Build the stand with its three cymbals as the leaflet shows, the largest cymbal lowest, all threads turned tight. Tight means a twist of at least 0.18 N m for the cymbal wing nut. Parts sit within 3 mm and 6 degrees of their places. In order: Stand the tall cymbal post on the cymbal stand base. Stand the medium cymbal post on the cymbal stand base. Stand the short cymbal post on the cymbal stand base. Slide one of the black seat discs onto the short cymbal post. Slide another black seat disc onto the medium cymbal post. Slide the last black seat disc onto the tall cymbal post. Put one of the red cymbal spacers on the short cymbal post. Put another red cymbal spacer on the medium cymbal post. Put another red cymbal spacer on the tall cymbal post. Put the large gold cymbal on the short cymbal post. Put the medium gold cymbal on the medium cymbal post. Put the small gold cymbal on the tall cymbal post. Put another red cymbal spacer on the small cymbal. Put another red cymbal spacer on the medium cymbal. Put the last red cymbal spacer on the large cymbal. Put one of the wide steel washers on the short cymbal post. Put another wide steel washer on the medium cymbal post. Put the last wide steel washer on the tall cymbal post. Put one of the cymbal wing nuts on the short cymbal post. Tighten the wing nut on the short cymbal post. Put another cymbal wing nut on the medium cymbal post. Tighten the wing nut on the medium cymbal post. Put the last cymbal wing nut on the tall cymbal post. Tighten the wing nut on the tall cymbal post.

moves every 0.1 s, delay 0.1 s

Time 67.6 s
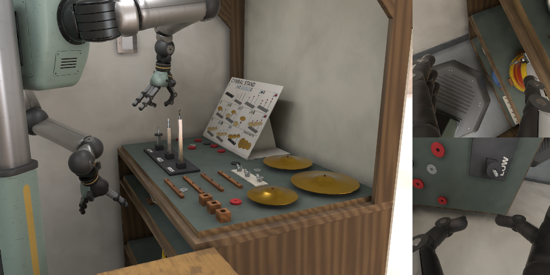C514 R450567645487599512422497437037t500472629i523600631m500527631r477603629e497478577 L408643572510583555599494491126t500576645i523426647m500426647r477426647e345574592

R498522499e500523501 L499522500e502520502
R499520499e500521501 L499520500e501520501
R499513500e499515500 L499513500e498518499
L499505500e498510499
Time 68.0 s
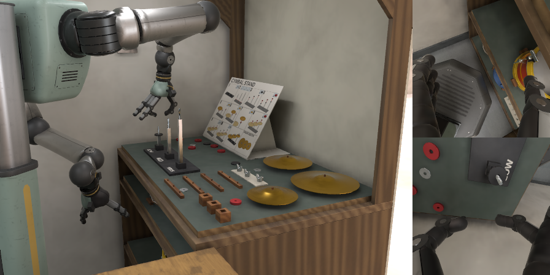C514 R450577645487599511422497437037t500472629i523600631m500527631r477603629e497487577 L408652572510583555599494491126t500576645i523426647m500426647r477426647e345582592

L499500499
hold
hold
hold
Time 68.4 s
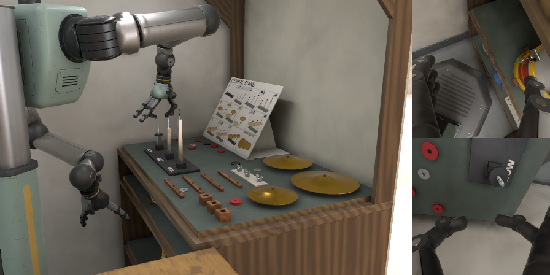C514 R450577645488599512422498437037t500472629i523600631m500527631r477603629e497487577 L408652572510583555599494491126t500576645i523426647m500426647r477426647e345583592

R504499501500498500500t500498500m500501500
R510499503499495499500
R522499508499491498500m500502500
R532500512498487498500
